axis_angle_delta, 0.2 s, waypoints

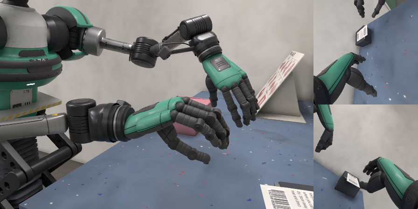R 689 -162 926, 80 13 -58, 57 9 82, 30, tips 15 25 125, 21 69 125, 4 69 125, -13 70 122, -28 71 110. L 677 70 921, 17 32 -93, -68 72 12, 96, tips 15 12 123, 21 -104 125, 4 -106 125, -13 -107 121, -28 -104 102. Base. Camera 755 -529 1089, -39 88 -25, 91 41 1

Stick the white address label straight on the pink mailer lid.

right position: 2.0 -0.5 -2.3; rotation: 0.07 -1.00 0.00 3.5; gripper: 3.0; thumb: 0.0 0.0 0.0; middle: 0.0 0.0 0.0; ring: 0.0 0.0 0.0; little: -0.1 0.1 0.0
left position: 0.0 0.0 0.0; thumb: 0.0 0.0 0.0; index: 0.0 -0.2 -0.1; middle: 0.0 0.0 0.0; ring: 0.0 0.1 0.1; little: 0.0 0.0 0.0
base: 0.0 0.0 0.0
